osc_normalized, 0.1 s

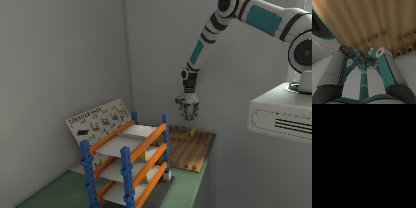R 625 -184 981, 0 1 -100, 51 -86 -1, 19, tips 0 -21 144, 15 -5 144, 10 13 144, -9 13 144, -15 -5 144. Base. Camera -13 699 1368, 69 -67 -26, -71 -71 -5

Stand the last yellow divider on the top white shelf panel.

[0.029, -0.094, -0.093, -0.006, 0.005, -0.083, 0.83, 0.000, 0.038, -0.019, -0.047, 0.017, -0.026, -0.028, -0.043, -0.026, 0.029, -0.044, -0.026, 0.047, 0.017, -0.026, 0.000, 0.000, 0.000]
